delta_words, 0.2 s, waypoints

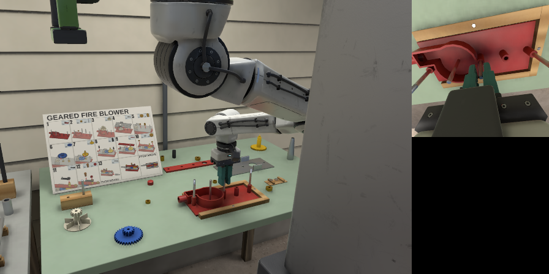R 86 529 1031, 1 100 1, 89 -1 46, 15. Base. Camera 609, 1 33 94, 100 -4 0

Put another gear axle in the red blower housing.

R left 1 up 12 tipaway 0 B500500500
